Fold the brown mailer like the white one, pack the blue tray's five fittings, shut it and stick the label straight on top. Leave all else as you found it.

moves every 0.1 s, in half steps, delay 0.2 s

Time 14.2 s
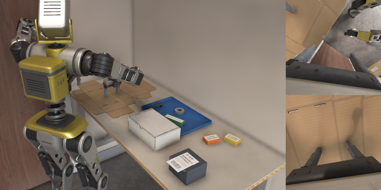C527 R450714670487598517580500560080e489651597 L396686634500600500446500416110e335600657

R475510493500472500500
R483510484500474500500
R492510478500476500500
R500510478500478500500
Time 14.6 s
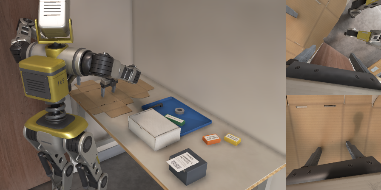C527 R444714670484598514567500575079e486649600 L396686634500600500447500416110e335600657

R508510489500486498500
R510510502498494498500
R511510504
hold
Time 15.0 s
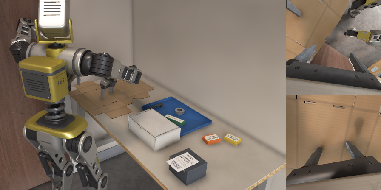C527 R443714668482598512555500583080e487650599 L396686634500600500447500416110e335600656

hold
hold
L513512537498508500500
L528526575496516497460
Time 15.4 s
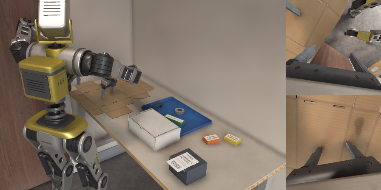C527 R443714668482598512554500584080e487649599 L396686634500600500447500416110e335600656

L535532593497518495460
L536532597497520495460
L535532599496522497460e529524510
L537534601497522495460e539526510
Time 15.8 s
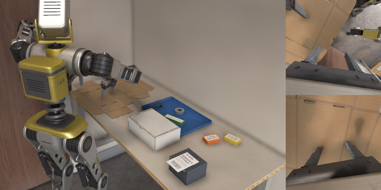C527 R444714668482598512554500584080e487649599 L401690647502600498439500421070e336603657

L538534604497522495466e545530509
L537534601497522495500
L534532595499520496500
L528534583499518496500
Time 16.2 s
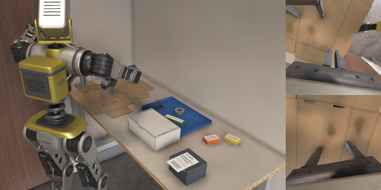C527 R444714668482598512554500584080e487649599 L409698669504600494427499432000e344610659

L521548557498512498500
L512564531500506500500
L505560513
R504508499 L502544502e513522495
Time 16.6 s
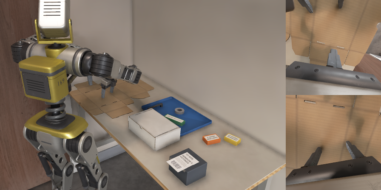C527 R444714668482598512554500584080e487649599 L415706686506599491419500442000e355620660

R498508498 L493522496500496498500e496504499
R491508496 L484510489500492498500
R487508495 L473510480500486502500
R489510494 L467510473497480504500
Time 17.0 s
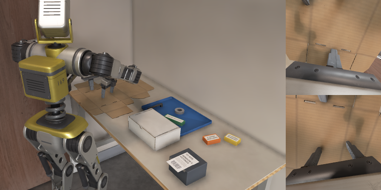C527 R444714668482598512554500584080e487649599 L416715688507599492419501442000e358626659

R495510493 L467510469498478502500
R502510492 L472510466498476502500
R507510493 L475510462495476503500
R513510495 L479510461496476501500
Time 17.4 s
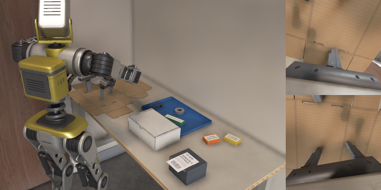C527 R442714667482598511554500584080e486649599 L411715684508599494427502432000e351623659

R517510495 L485510462498478502500e484488501
R517510495 L489510465497480504500
L493510474495486503500
L495510483496492501500
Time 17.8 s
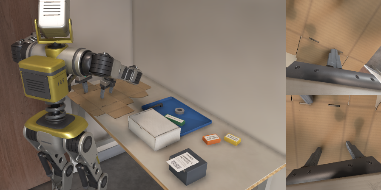C527 R443714666482598512554500584080e488650598 L407715678510599496440502420000e346620659

R506510499
hold
hold
R502506500500498498500 L493510486496494501500
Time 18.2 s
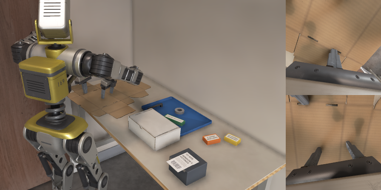C527 R443714666482598512554500584080e489650598 L407715676510599496445502416000e345620659

R500504502500494498500 L491510482496490501500
R495504503500486500500 L488510477498486502500
R495504505500480500500 L487510471498480502500
R495504507500478500500 L486510467496478501500
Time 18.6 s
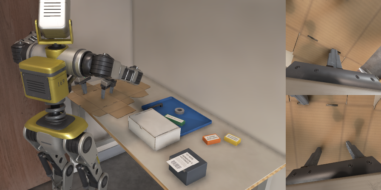C527 R443714666482598511551500586080e489650598 L406715675510599496449502414000e344619659

R495504507500478500500 L487510465496478501500
R493504505500478500500 L488510467498478502500e481516494
R493504505500480500500 L491510472498480502500
L493510482496488501500
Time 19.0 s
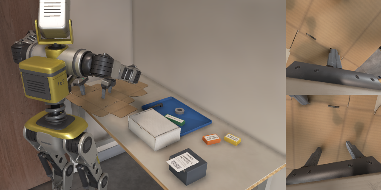C527 R442714667480598508536500593080e486649600 L404715669510599498464502407000e342618659

L498510491
L499510496
hold
hold
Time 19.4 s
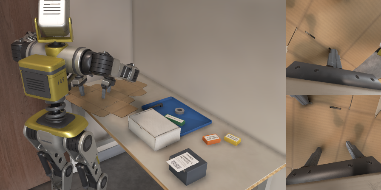C527 R441714668480598506530500596080e484648601 L404715667510599498470501405000e339620658

L495480483503512496500
L491454465507524493500
R500496500 L483460442510528492500
R500488498500504500500 L475486411508530491500
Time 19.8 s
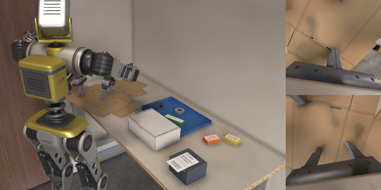C527 R441714668480598506530500596080e484648601 L403711665512599499464503407000e338619658

R507488495500524500500 L472500394508532491500
R514494493500544500500 L473504393510530492500e458522484
R516500491500554500500 L476514407507526493500e469536484
R514502491500552500500 L483526431505520495500
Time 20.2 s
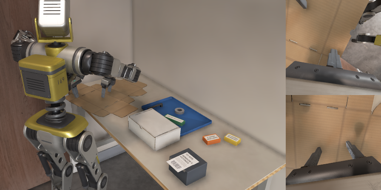C527 R442713667481598508541500591080e486647600 L398708645518598502444512418000e328616656

R509510494500532500500 L491542464503512496500
R504518499 L500548492
R500522500 L502532502
R500522500 L500512502
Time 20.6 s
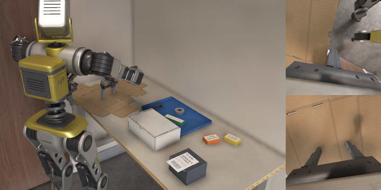C527 R445714665485598514566500575080e490650596 L394715633522597504435517426000e324624653

R500524500
hold
hold
L502500502
hold
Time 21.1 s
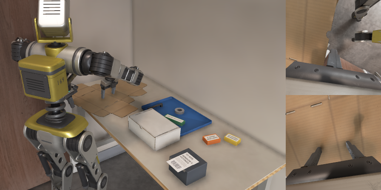C527 R445714665484598514566500575080e489650596 L394718633522597504435517426000e325627653

L503500505
hold
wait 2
L508502512503500496500
L514500521504502493500
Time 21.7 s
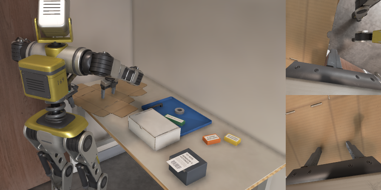C527 R445714665484598514566500575080e489650596 L395718633522597504435517426000e325627653

L511494516500502488500
L506486509497504483500
L507476507498504479500
L508472510502504480500
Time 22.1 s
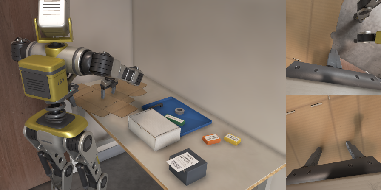C527 R445714666484598514566500575080e489650596 L396717636527596504435522427000e323626652

L510468512506504481500
L513466515509502484500
L516464520514498491500
L520464522517496497500
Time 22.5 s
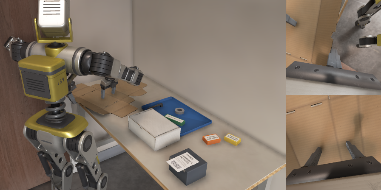C527 R445714666484598514567500575080e489650596 L397712636540591504437531429000e315624649

L523468527513494505500
L527470530507494514500
L531474537504492523500e569472540
L536480542498492528500e589468542
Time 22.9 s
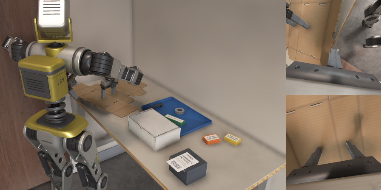C527 R445714666484598514567500574080e489650597 L400705640541590514439539431000e315623649

L538488544494494529500e589468536
L538494544490496529500e586472527
L538502546489498526500
L536512544487498524500
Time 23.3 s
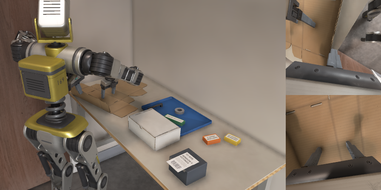C527 R445714666484598514567500574080e489650596 L407700647522596514436526428000e332617657

L533520539486500520500
L528524534485500515500
L521526527490500508500
L516526520
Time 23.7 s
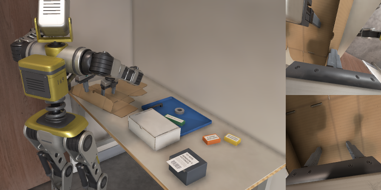C527 R445714666484598514567500574080e489650596 L414702656504600504434506425000e348615660

L509518514
hold
hold
hold
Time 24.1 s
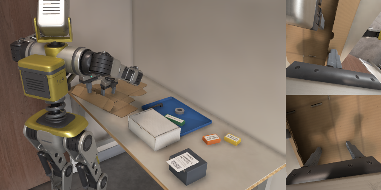C527 R445714666484598514567500574080e489650596 L417705658499600499434499425000e353618660

hold
L490496490502500498500
L475486475505500495500
L463494462512500490500
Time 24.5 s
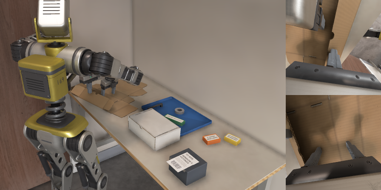C527 R445714666484598514567500574080e489650596 L417706659500600500434499425000e353619660

L463506462520500484500
L470518465522500480500e456508493
L472524476520500482500e461514492
L454522505508500491500
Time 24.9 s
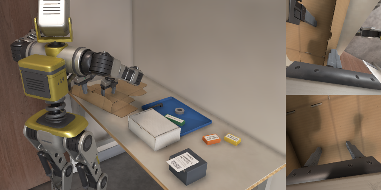C527 R445714666484598514567500574080e489650596 L410704652507599509434512426000e344617659

L432520533498500500510
L423520550495500503509e425496477
L424520552495500505500e428502473
L437518549495500505500e449504478
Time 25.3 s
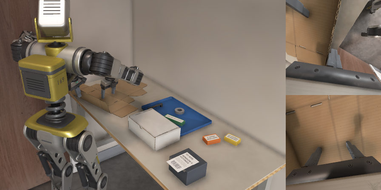C527 R445714666484598514567500574080e489650596 L400709652515597517435522427009e332618657

L454516544495500503500e474500487
L478510528
L494504511
hold
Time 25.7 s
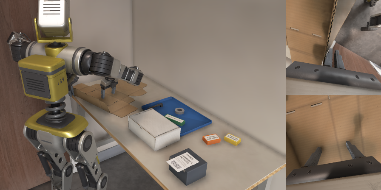C527 R445714666484598514567500574080e489650596 L386712662512598514435518427008e320618652

hold
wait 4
L507504514
L511506527498500502506
L513502525
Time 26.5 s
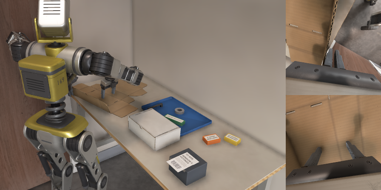C527 R445714666484598514567500574080e489650596 L385713664512598513435518426008e320618652

L513496517500500500514
L515492509500500502500
L515492505497500504518
L520492500493500505500
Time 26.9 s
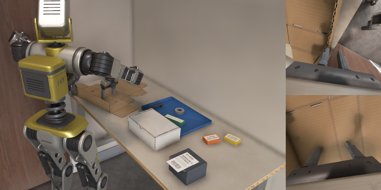C527 R445714666484598514567500574080e489650596 L388713668511599513434517426028e323618653

L524490493490500508519
L529490487490500508500
L532492484490502508510
L534492482490502510500
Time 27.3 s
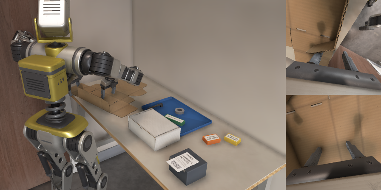C527 R445714666484598514567500574080e489650596 L392710667507599508434511426064e328617656

L538492481490500508496
L539496479493500505500
L537502477498500502480e537498507
L531502478
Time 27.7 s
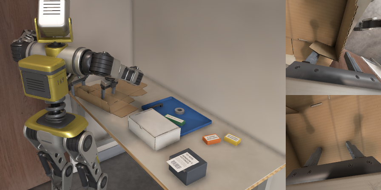C527 R445714666484598514567500574080e489650596 L399708663501600501433501426070e337617658

L525502478498500500490
L515502478498500500476
L506502481
L500502488
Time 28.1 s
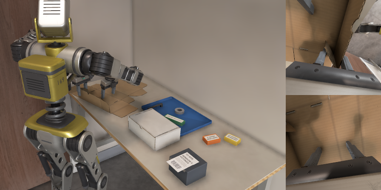C527 R445714666484598514567500574080e489650596 L406708658500600500433500426040e344617659

hold
hold
L502502502500500500490
L502502502500500500490
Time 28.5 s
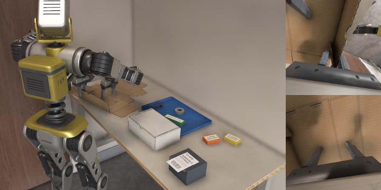C527 R445714666484598514567500574080e489650596 L407708655500600500433500426026e344617659

L502502502500500500492
L500502502500500500492
L498502502498500502495
L498502502498500502495
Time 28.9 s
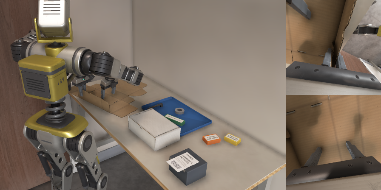C527 R445714666484598514567500575080e489650596 L407708655500600501433501425011e345617659

L498502502498500502495
hold
hold
L498502502500502502512
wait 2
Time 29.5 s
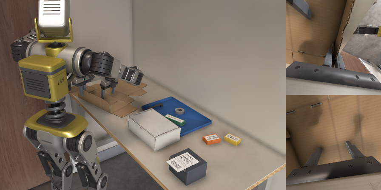C527 R445714666484598514567500575080e489650596 L407708655500600500434500425010e345617659

hold
L502500502
hold
hold
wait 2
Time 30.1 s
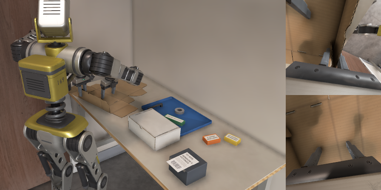C527 R445714666484598514567500575080e489650596 L407708655499600500433500426022e345617659

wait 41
L496500511
L489500526
L478498540498500500526
L468496547
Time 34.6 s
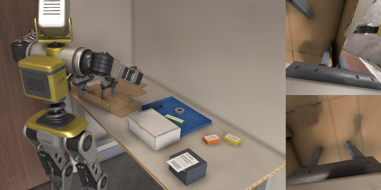C527 R445714666484598514567500575080e489650596 L406708656499600500433500426022e344617659

L463494542500500500521
L456494534
L464494546500500500504e476486495
L484494578e500492500
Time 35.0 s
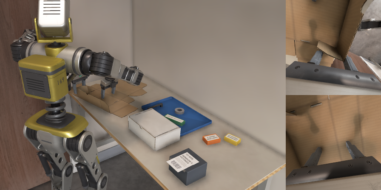C527 R445714666484598514567500575080e489650596 L399706665500600500433500426058e338616658

L503494586498484502488
L512500562496456501500
L522504543498436500500
L527504538498430500500
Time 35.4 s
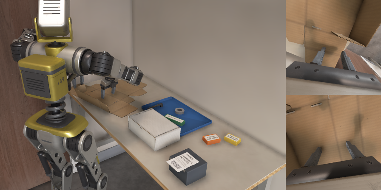C527 R445714666484598514567500575080e489650596 L396705680500600499441499420050e337615658

L529506536496430501500e542512506
L531506537496430501500e544508505
L531506537496430499500e538508502
L529506536496430499500
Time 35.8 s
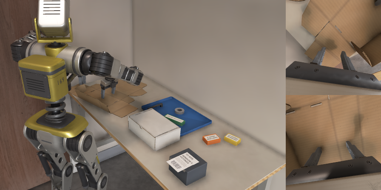C527 R445714666484598514567500575080e489650596 L402705688501600496490496401050e344618659

L529506538496430499500
L531506537496430499500
L531510537496438499500
L532518535498450500500
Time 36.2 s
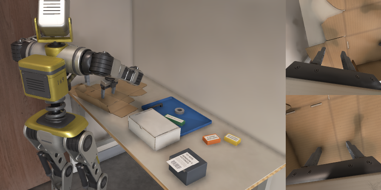C527 R445714666484598514567500575080e489650596 L409706696504600494543493410050e353621660

L530528533500468502500
L531536529500486500500
L522534521
L510518512
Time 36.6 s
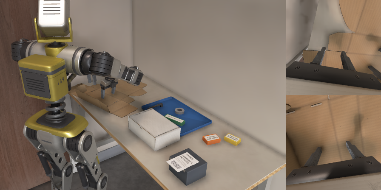C527 R445714666484598514567500575080e489650596 L416710702505600494569492428050e366628657

hold
hold
hold
hold
hold
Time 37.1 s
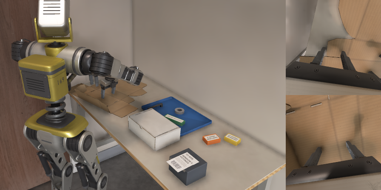C527 R445714666484598514567500575080e489650596 L418714704506600494570492429050e375633654

L499504504
hold
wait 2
L500508500
L501514496
